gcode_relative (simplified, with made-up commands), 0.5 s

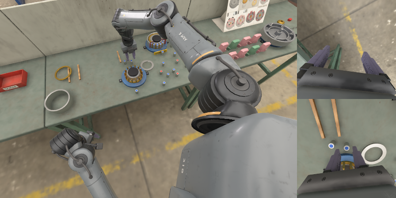R 485 -651 65, 0 0 -100, -77 -64 0, 36. L 462 -35 85, 0 0 -100, 0 100 0, 94. Base. Head -73 64. Camera 178 -59 738, 12 -42 -90, -96 -29 0

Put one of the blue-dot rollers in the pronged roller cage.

T1 G91 G1 X0.4 Y-1.1 Z-22.0
